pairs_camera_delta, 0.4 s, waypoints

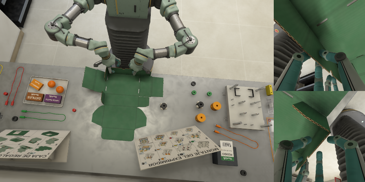R -161 -165 1175, 19 34 92, 7 -94 33, 46, tips 0 -31 146, 27 15 146, -27 16 146. L -25 -142 1189, -23 28 93, -10 95 -31, 0, tips 0 7 145, 5 -6 144, -5 -6 146. Base. Camera 1149, 2 -30 -95

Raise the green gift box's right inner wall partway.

R: position x=-1 y=+12 z=+12 rotation rx=-0.1 ry=+0.0 rz=+0.0 grip=-13 thumb thumb_x=+0 thumb_y=+6 thumb_z=+0 index index_x=-6 index_y=-3 index_z=+0 middle middle_x=+6 middle_y=-3 middle_z=+0 | L: position x=+2 y=+3 z=+6 rotation rx=+0.2 ry=+0.3 rz=-0.1 grip=+18 thumb thumb_x=+0 thumb_y=-19 thumb_z=-12 index index_x=-20 index_y=+15 index_z=-16 middle middle_x=+23 middle_y=+16 middle_z=-19 | base forward=+0 left=+0 turn_left=+0.0
